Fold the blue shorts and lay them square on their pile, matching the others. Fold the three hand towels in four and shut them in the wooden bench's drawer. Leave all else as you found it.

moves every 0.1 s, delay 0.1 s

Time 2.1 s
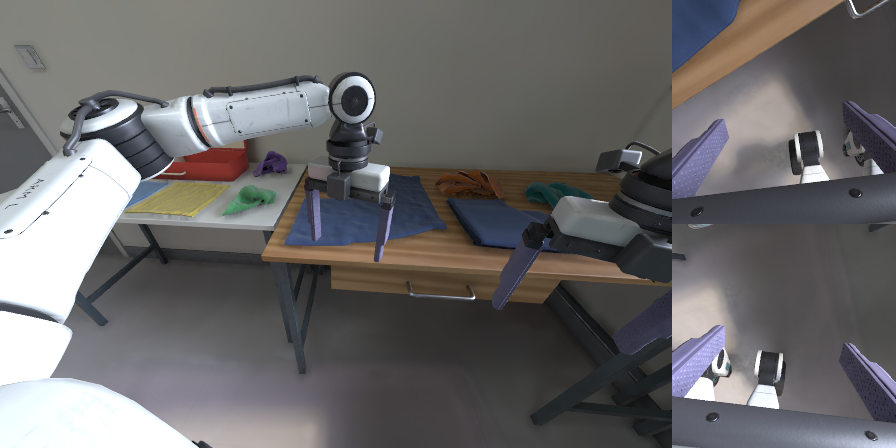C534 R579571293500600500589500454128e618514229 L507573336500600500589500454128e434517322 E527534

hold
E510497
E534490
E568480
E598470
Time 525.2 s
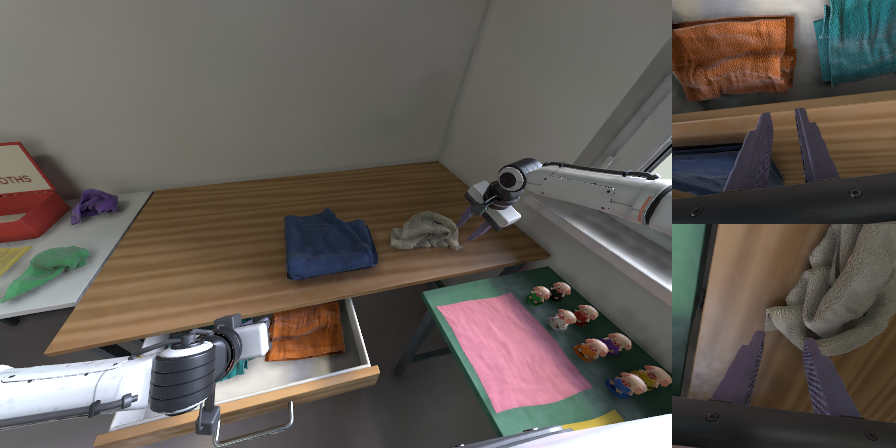C542 R608624378506595530455475586043e619538287 L456630307499581558401509485026e385563252 E488542

R508510501497484495500
R506511501497484495497
R505512501497485495500
R504512502497485495497
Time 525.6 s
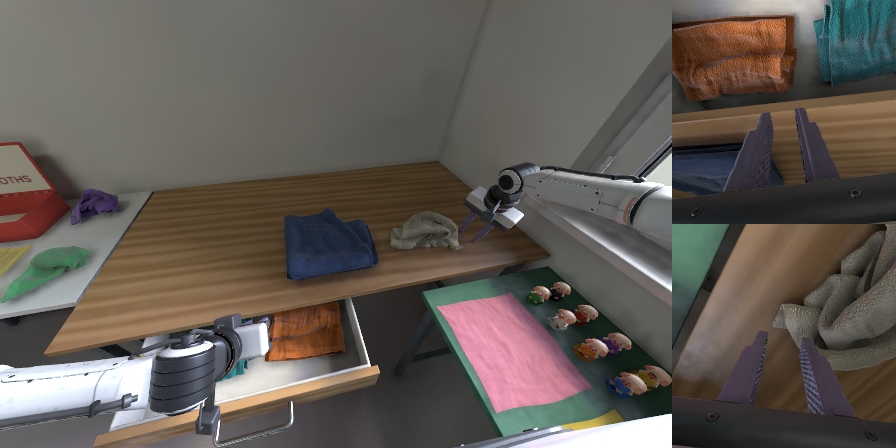C542 R610629378506596527435484574037e616541290 L456630307499581558401509485026e385563252 E488542

R505512501497485495500
R505512501497485495500
R504510501497488496500
R502506501498492498500
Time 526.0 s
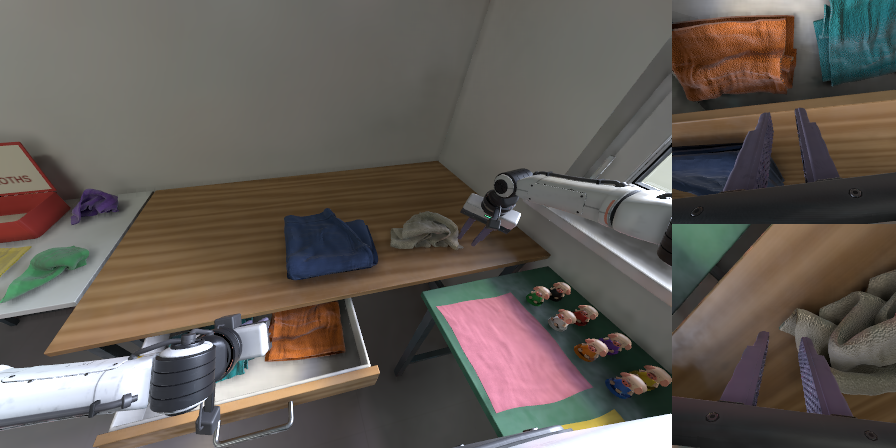C542 R612634379508597524420492559034e613544292 L456630307499581558401509485026e385563252 E488542

R502503500500496499500
R501501500500499499497
R500500500500500500497
R500500501500500500497
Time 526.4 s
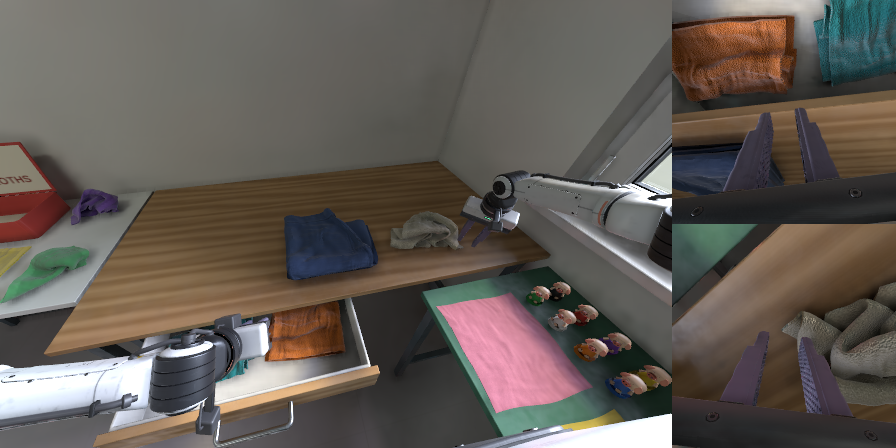C542 R613635379508597524417493556034e613544292 L456630307499581558401509485026e385563252 E488542

R500500500500500500497
hold
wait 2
R501501499
R502503498500500500496
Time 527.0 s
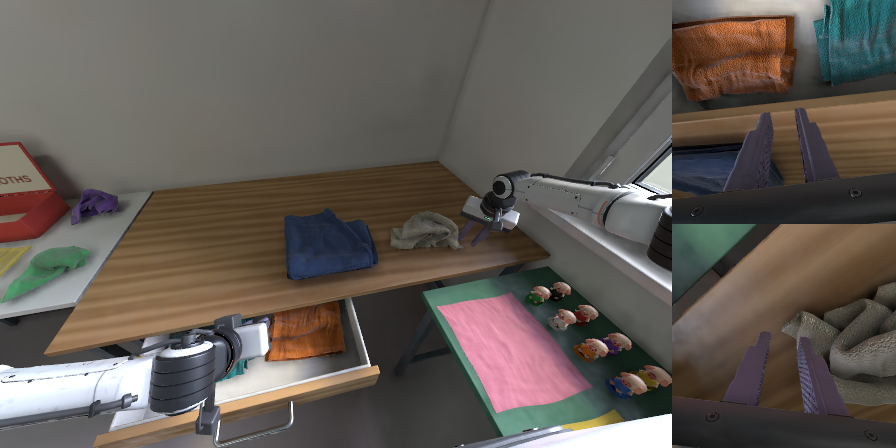C542 R613635379508597524417493556031e613544292 L456630307499581558401509485026e385563252 E488542

R503506496
R504507496
R503508497
R501509499
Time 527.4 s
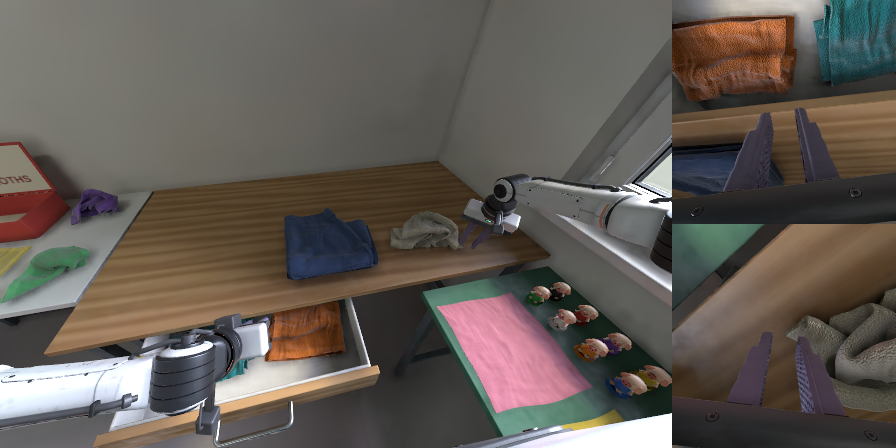C542 R614637378508597524417493556027e614545292 L456630307499581558401509485026e385563252 E488542

R500509500
R500508500
R498507501
R495505503
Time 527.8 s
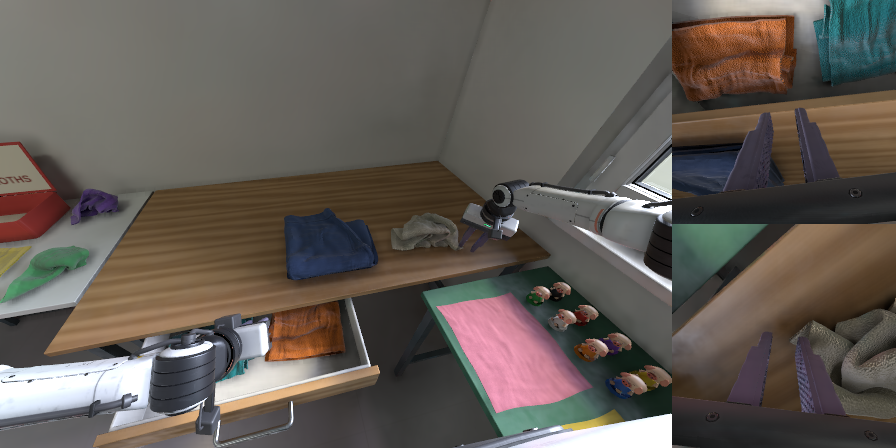C542 R614641377508597524417493556027e612547292 L456630307499581558401509485026e385563252 E488542

R494504504
R495503504
R497504502
R499504500e498499501
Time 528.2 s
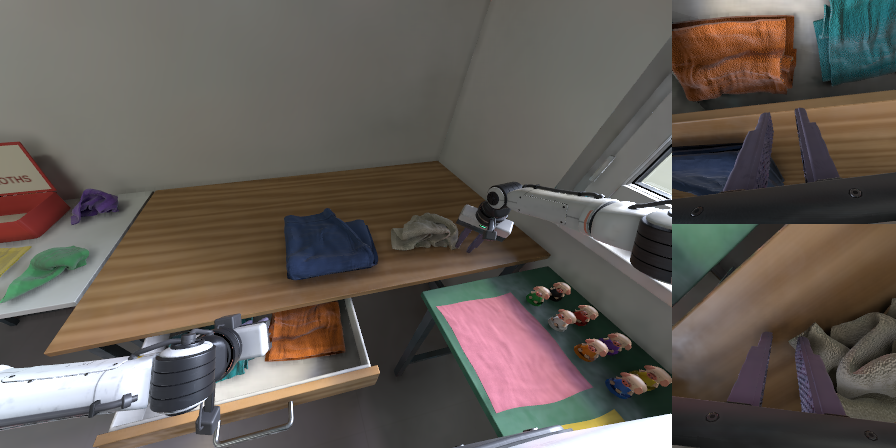C542 R612643379508597524417493556027e610548294 L456630307499581558401509485026e385563252 E488542

R500503500e498498502
hold
hold
hold
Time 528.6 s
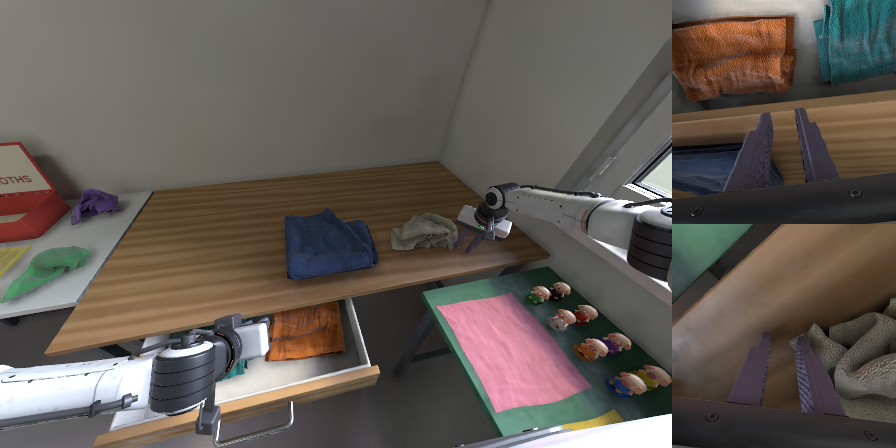C541 R612643379507597524417493556027e610548294 L456630307499581558401509485026e385563252 E488542

R502503498
R505503497500500499500
R509504496
R512503495
R515504493
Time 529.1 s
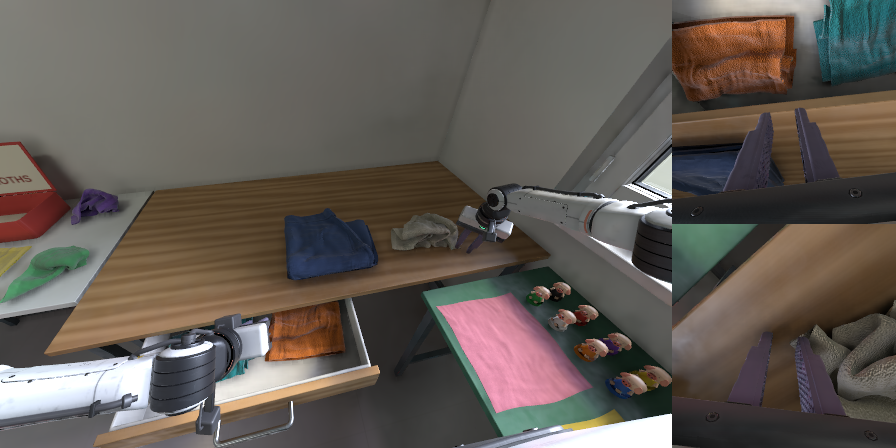C541 R614643378508597524417493556027e612548293 L457630307499581558401509485026e385563252 E488542

R514504493
R513502493
R510500494 L501500501
R507497497
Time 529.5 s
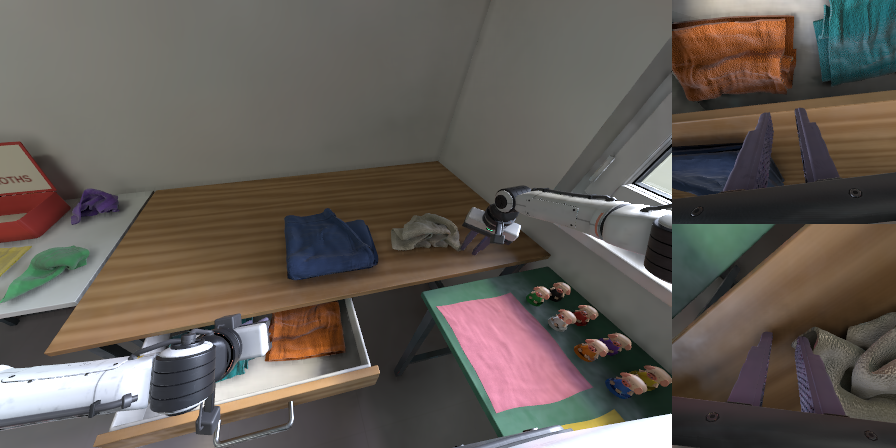C541 R618643376508597524417493556027e614547291 L456630307499581558401509485026e385563252 E488542

R503496499
R499497501 L499500500
hold
hold
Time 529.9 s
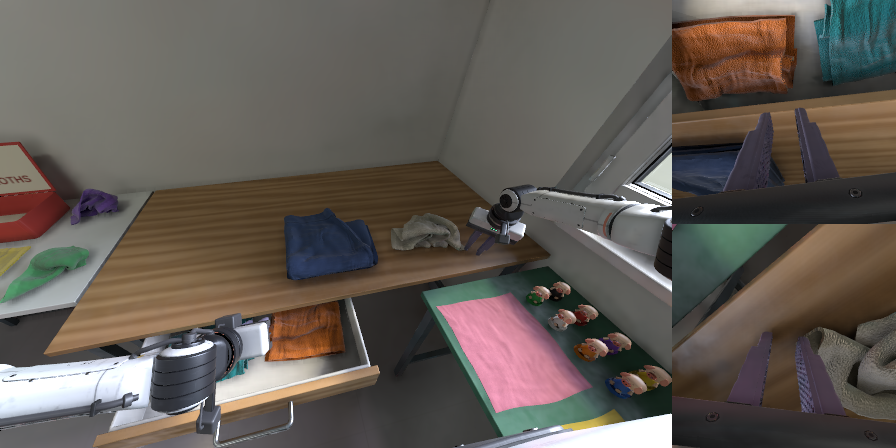C542 R619642376508597524417493556027e614547291 L456630307499581558401509485026e385563252 E488542

hold
R498499501
R496499502
R495499503
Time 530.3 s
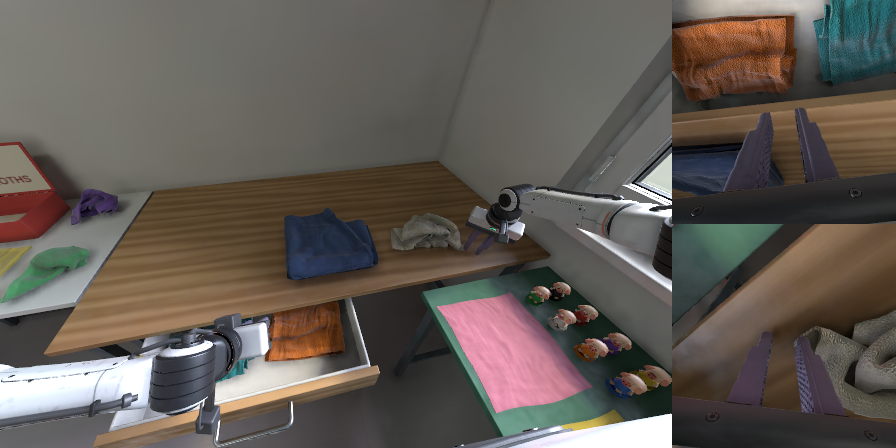C542 R618642376508597524417493556027e614547291 L456630307499581558401509485026e385563252 E488542

R495499504
R494499504
R494500504
R496503503
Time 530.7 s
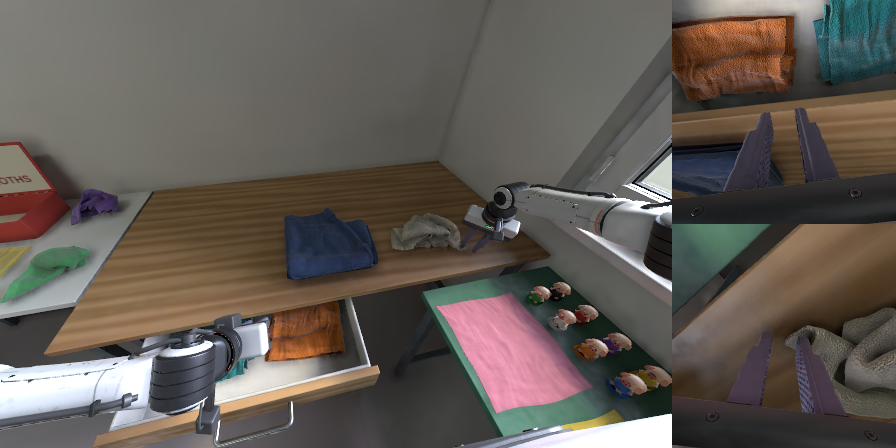C542 R615642378508597524417493556027e612547292 L456630307499581558401509485026e385563252 E488542

R499506501
R500506500
R500504500
hold
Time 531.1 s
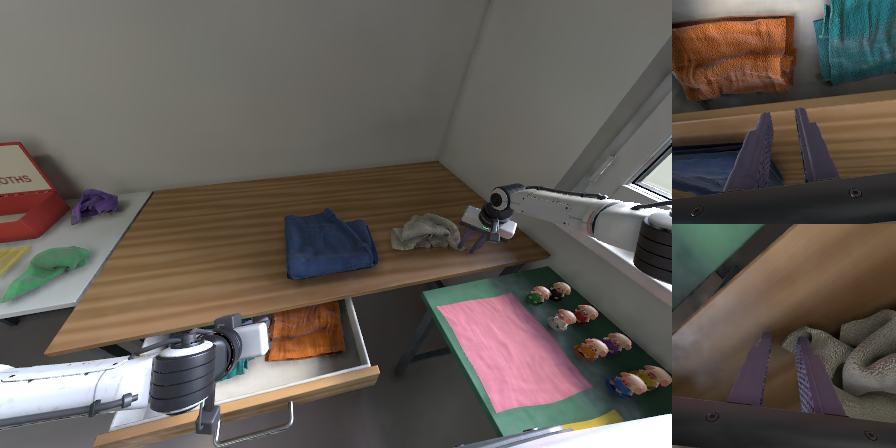C541 R615643378508597524417493556027e611548293 L456630307499581558401509485026e385563252 E488542

hold
R499502500500500500494
R498502501500500500489
R498503502
R497503502499500500485
R498503501
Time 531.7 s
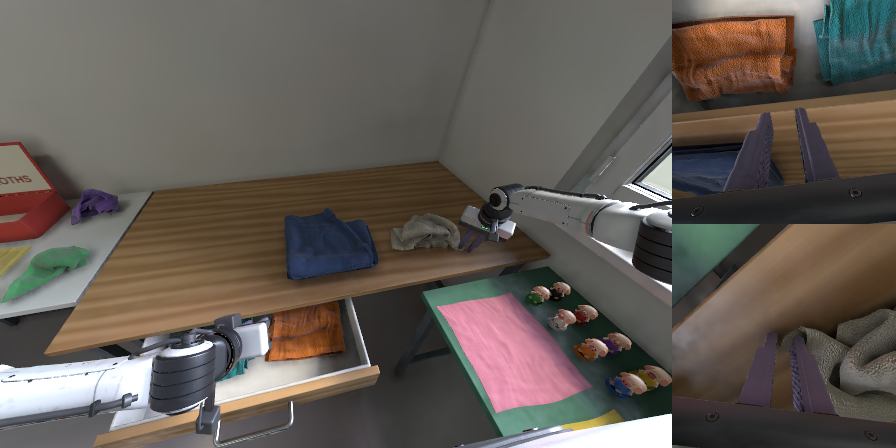C541 R614643379508597524417493556011e611548294 L456630307499581558401509485026e385563252 E488542

R497503501500500500497
R497503501
R497504501500500500495
hold
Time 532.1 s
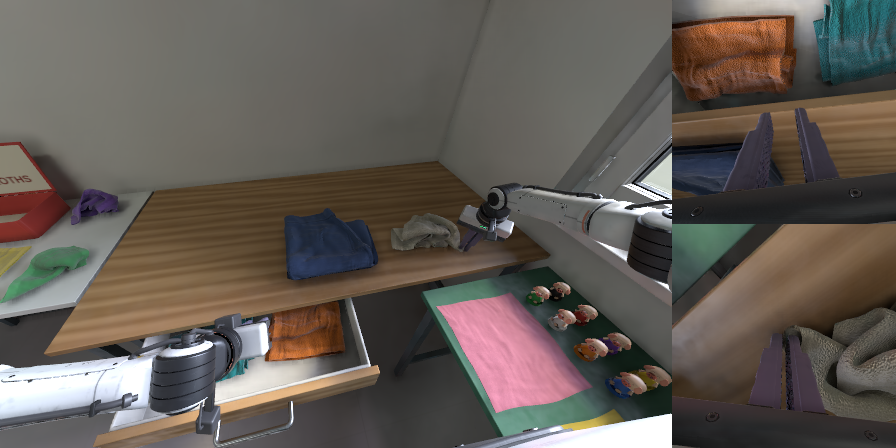C541 R614643379508597524418493556003e610548294 L456630307499581558401509485026e385563252 E488542

R497504501
hold
hold
hold
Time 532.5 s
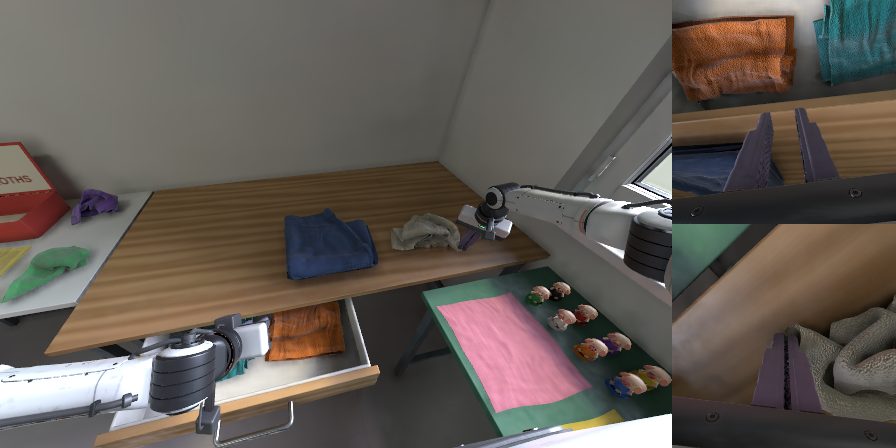C541 R613643380508597524418493556003e610549295 L456630307499581558401509485026e385563252 E488542

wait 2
R499503500
R501499499
R504493498
R508485496
R509481495
R506487496
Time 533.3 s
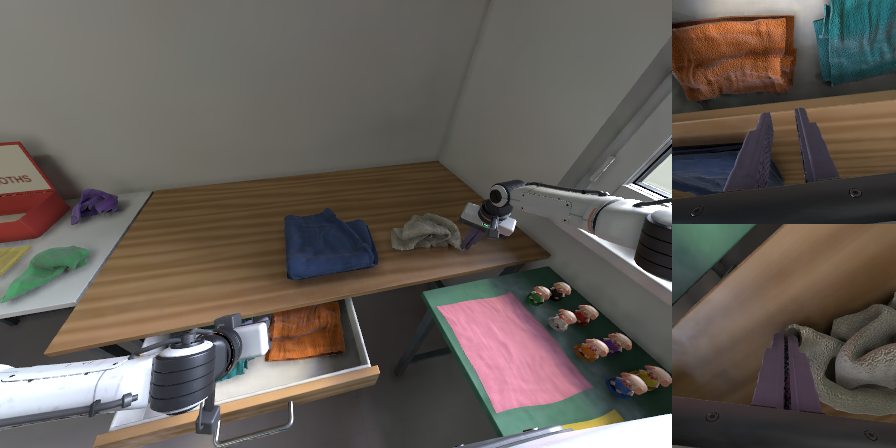C542 R615639378508597524418493556003e613545292 L456630307499581558401509485026e385563252 E488542

R502495499
hold
hold
R498490501500501501500 L499497500499498499504
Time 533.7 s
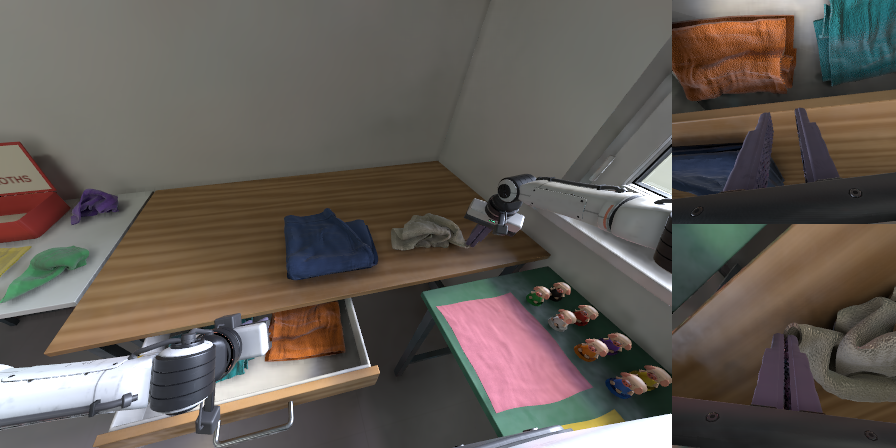C542 R616636378508597524417493556003e614545291 L456630307499581558401509485026e385563252 E488542

R496478501501503503500e506487496 L498495501498496499511
R495467500503504505500 L498493503497493498500
R494460500503505506500 L497492503496491497518
R493456500503506506500 L496490503496491497500
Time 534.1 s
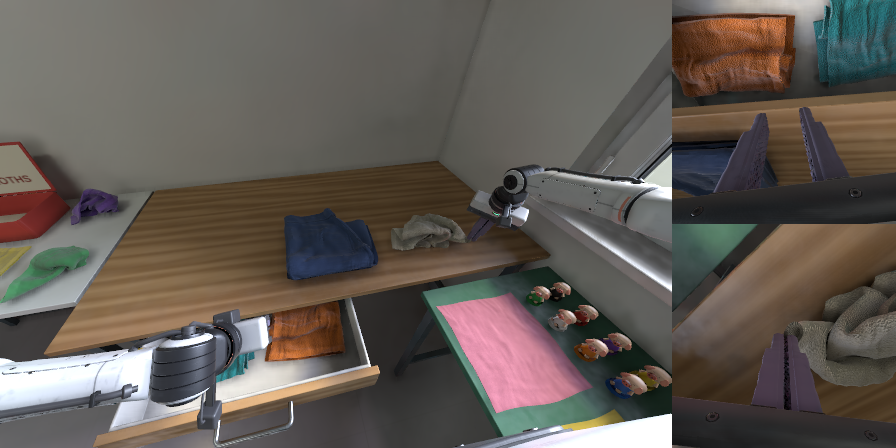C542 R615626378505596527421487560003e619539288 L456628308497584555403511477044e386562253 E488542

R492455500503506506500 L495490502496491497500
R490456501505506506500 L496490502496491494500
R489457502507507505500 L496490502497490492500
R487457502508508505500e511489484 L495490502498489490500
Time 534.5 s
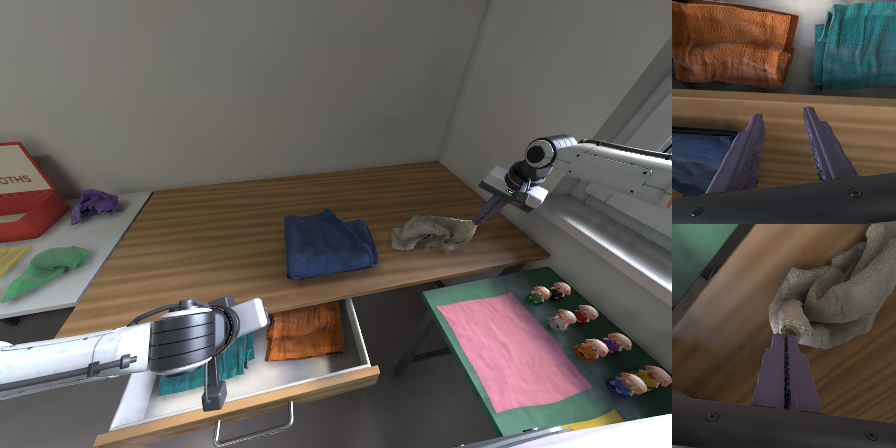C542 R611606378499594533428477565003e624534281 L454623309496587549408516463044e385560253 E488542

R485457503509507505500e509490488 L494489501498490489500
R484458503509507504500e507492490 L494489501499490488500
R484458503509507504500e506492490 L494490502499489489500
R484458502509507504500 L494490502498490489500
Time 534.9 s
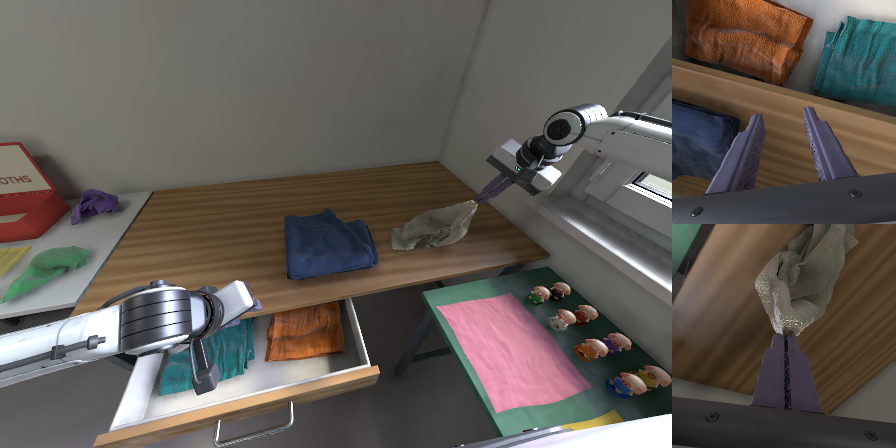C542 R604588380498589546437463569002e627530276 L451619309503588547419530449044e380558248 E488542

R483458502508507504500 L494489501498490488500
R483458501508507505500 L493490501498489488500
R483457501509506505500 L494491501497489489500
R485457501509506505500 L495491501496490489500
